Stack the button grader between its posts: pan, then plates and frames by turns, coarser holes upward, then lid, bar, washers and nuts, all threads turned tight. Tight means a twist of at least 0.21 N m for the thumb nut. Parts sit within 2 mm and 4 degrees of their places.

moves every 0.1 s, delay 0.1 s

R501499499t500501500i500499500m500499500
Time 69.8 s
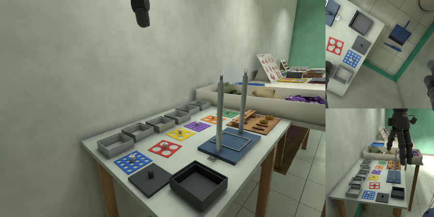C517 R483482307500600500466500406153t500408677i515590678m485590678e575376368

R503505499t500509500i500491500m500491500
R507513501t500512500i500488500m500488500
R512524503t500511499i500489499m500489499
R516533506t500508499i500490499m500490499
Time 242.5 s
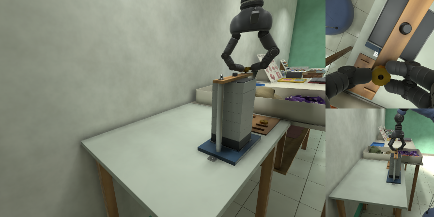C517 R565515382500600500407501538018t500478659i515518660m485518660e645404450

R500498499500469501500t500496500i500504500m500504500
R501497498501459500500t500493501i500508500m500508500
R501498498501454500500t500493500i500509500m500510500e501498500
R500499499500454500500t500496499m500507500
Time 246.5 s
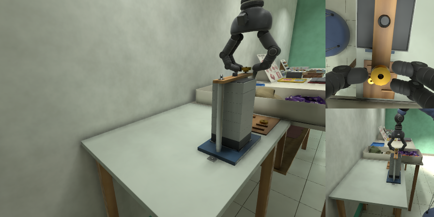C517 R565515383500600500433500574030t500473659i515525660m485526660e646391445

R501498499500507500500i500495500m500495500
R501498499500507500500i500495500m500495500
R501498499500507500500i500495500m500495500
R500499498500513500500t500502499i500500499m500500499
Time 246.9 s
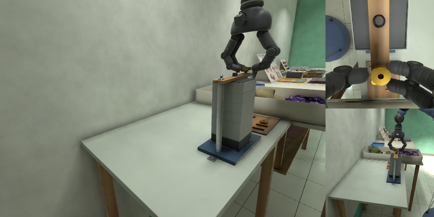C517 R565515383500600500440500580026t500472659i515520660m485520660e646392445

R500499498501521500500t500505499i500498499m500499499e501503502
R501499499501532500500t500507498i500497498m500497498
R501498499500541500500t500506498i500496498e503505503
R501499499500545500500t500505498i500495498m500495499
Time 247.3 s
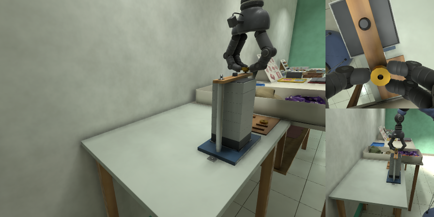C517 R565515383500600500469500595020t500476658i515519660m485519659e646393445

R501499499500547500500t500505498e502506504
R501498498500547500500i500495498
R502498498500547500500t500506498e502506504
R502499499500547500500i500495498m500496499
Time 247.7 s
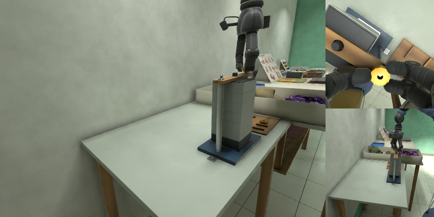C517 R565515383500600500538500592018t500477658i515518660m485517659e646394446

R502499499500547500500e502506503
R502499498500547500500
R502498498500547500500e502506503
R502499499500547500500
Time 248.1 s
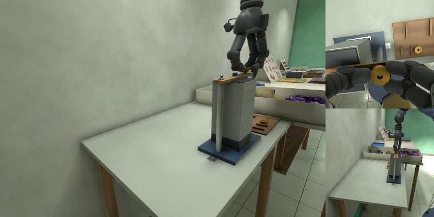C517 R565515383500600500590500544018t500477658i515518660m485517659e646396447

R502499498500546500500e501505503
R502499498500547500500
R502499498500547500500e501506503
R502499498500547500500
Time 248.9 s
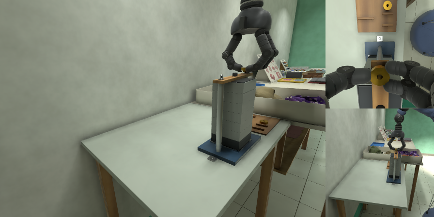C517 R565515383500600500555500416018t500477658i515517660m485516660e646399448

R502499498500547500500e501505502
R502499498500546500500
R502499498500547500500e502506503
R502499498499547500500
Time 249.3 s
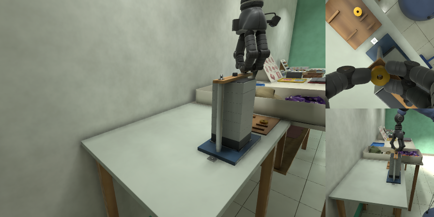C517 R565515383500600500486500401018t500477658i515517659m485517660e646400449

R502499498500547500500e501506503
R502499498500547500500
R501499497500546500500e501505503
R501499498500547500500
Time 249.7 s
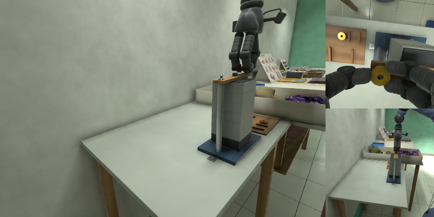C517 R565515383500600500424500435017t500478658i515517660m485517660e646402450

R501499498500547500500e502505502
R501499498500547500500
R501499498500547500500e502505503
R501499498500543500500
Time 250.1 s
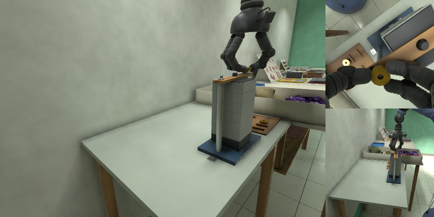C517 R565515383500600500400500502017t500478658i515518660m485517660e645403450

R501499498500527500500
hold
hold
hold
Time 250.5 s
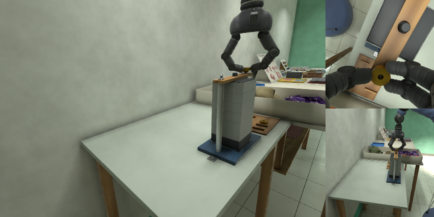C517 R565515383500600500409500542017t500478658i515518660m485517660e645404450

R501498498500497500500t500503499i500498500m500498499
R501497498500493500500t500499500i500499500m500499500
R501497499500487500500t500498500i500501500m500501500e503499500
R501497498500480500500t500497500i500502500m500503500
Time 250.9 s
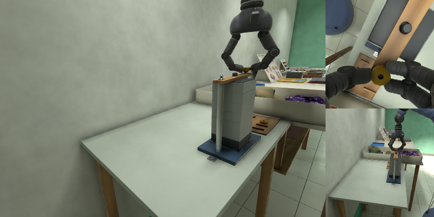C517 R565515383500600500407500538018t500477658i515518660m485518660e645404450

R500497498500469500500t500496500i500503499m500504500
R500498498500459500500t500493500i500509499m500510500e501499500
R501498498500455501500t500495500m500510499
R501498498500454501500i500506500m500507499e503499500
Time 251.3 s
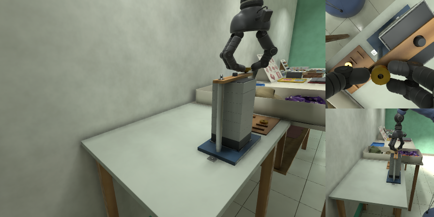C517 R565514383501600500400501493028t500473658i515523660m485523660e645403450

R501499499501454500500m500502500
R500499499501454500500e500498499
R500499499500455500500
R500498499500454500500e503500501
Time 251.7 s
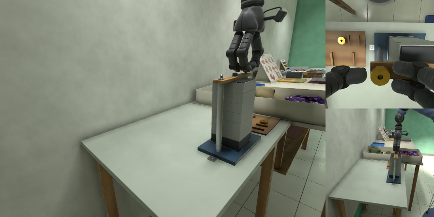C517 R565514383500600500429500430037t500470658i515528660m485529660e646401449

R501498499500454500500
R501498498500455500500e502498500
R501499498500455500500
R501499498501454501500e502499500
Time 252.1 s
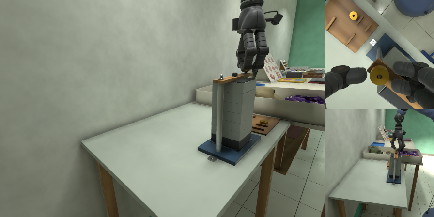C517 R565514383500600500492500400037t500469658i515528660m485529660e646400449

R500499499500454501500
R500498499500454500500e502499500
R501499498500454500500
R501499498501454500500e502498500
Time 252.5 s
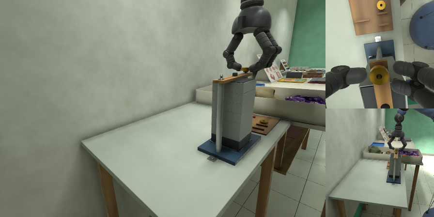C517 R565514383500600500558500419037t500470658i515528660m485529660e646399448

R501499499501455500500
R500498498500455500500e502498500
R500498498500454500500
R501498499500454501500e503499500
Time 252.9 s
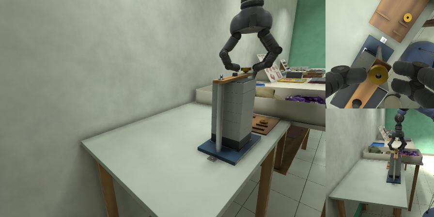C517 R565514382500600500597500476037t500470658i515528660m485529660e646397447

R501499499500454501500
R501499498500454500500e502499500
R500499498500454500500
R500498499500455500500e502499500
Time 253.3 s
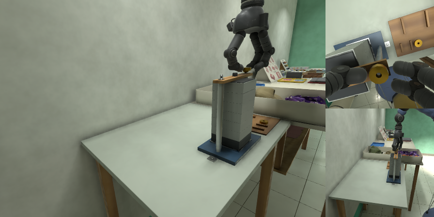C517 R565514383500600500589500545037t500470658i515528660m485529660e646396447

R501498499501454501500
R501498498501454501500e502498500
R501499498500454500500
R500500499500454500500e502499500
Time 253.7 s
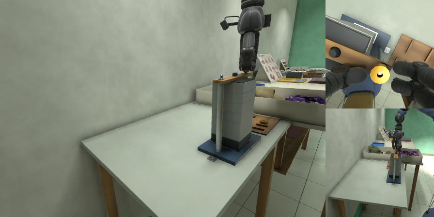C517 R565514382500600500538500592037t500470658i515528660m485529660e646394446

R500500499500454500500
R501499498500454500500e501499499
R501500498500455500500
R501500499500456500500e502499500
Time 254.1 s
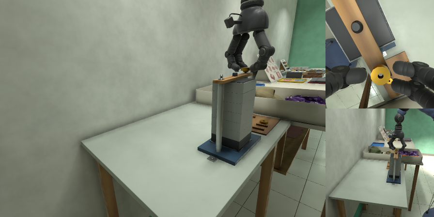C517 R565515382500600500469500595037t500470658i515528660m485529660e646393445

R500499499500470500500
hold
hold
hold
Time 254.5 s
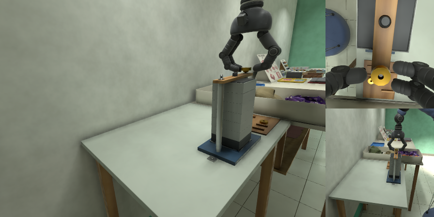C517 R565515382500600500431501572037t500470658i515528660m485529660e646392445

R501499499500503501500t500508500i500494500m500493500
R501499499500506501500t500506500i500495500m500495500
R501498499500507500500t500503499i500499499m500499499
R501498498500507500500t500501500i500498500m500497500
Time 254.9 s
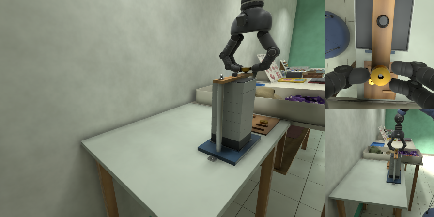C517 R565515383500600499435500576028t500475658i515525660m485525660e647392445

R500499498501506500500t500502500i500496500m500495500
R501499499501508500500i500496501m500496501
R501498499500515500500t500504500i500496500m500495500
R501499499500523500500t500499500i500495500m500496500e502503502
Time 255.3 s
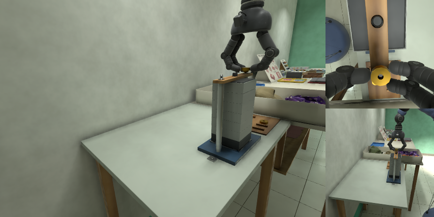C517 R565515383500600500446500584023t500476659i515521660m485521660e647393445

R501499499500533500500t500500499i500499499m500499499
R500499499500542500500t500502498i500499499m500499499e501505503
R501499499500546500500t500506497i500498498m500498498
R501498498500547500500e501506504
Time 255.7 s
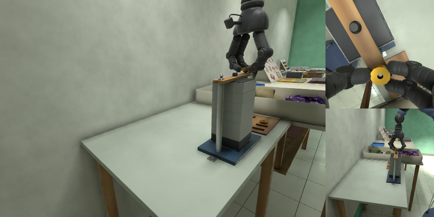C517 R565515383500600500489500599021t500476658i515519659m485519660e646393446

R501499499500547500500t500507498i500496499m500496499
R501499499500547500500t500506498e501506503
R501498499499547500500
R502498499499547500500e504507504
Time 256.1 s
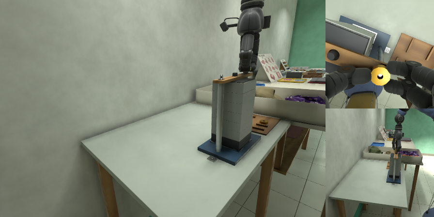C517 R565515382500600500558500582018t500477658i515519659m485517659e646395446

R502499499500547500500
R502499499500547500500e501505502
R502499499500547500500
R502499499500546500500
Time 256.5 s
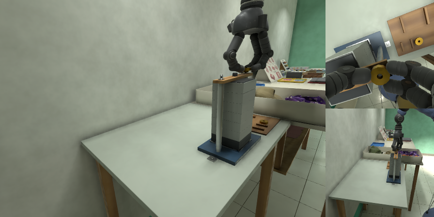C517 R565515383500600500597500523018t500477658i515518659m485516659e646397447

R502499499500546500500e502505503
R502499499500547500500
R502499498500547500500e501505503
R502499499500547500500
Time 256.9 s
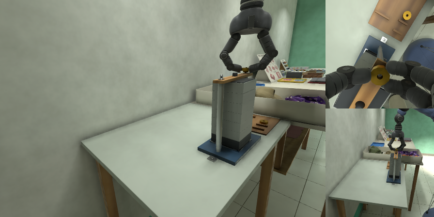C517 R565515383500600500589500454018t500477658i515518659m485516659e646398448

R503499499500547500500e502506503
R503499498500547500500
R502499498500547500500e502506503
R502499498500546500500
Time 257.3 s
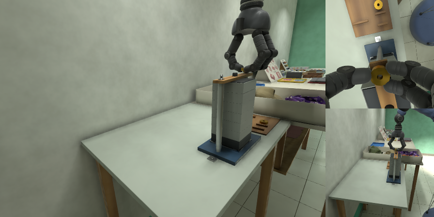C517 R565515383500600500527500404018t500477658i515518659m485517659e646400449

R502499498500547500500e502506503
R502499498500547500500
R502498498500547500500e502505503
R502499498500547500500
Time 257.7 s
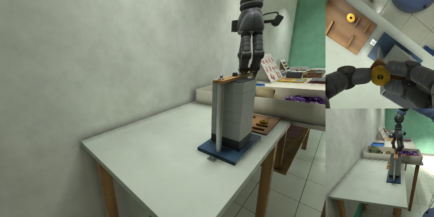C517 R565515383500600500465500406018t500477658i515518659m485517659e645401449

R502499497500546500500e503506504
R501499497500547500500
R501499497500547500500m500496498e502505503
R501499498500547500500
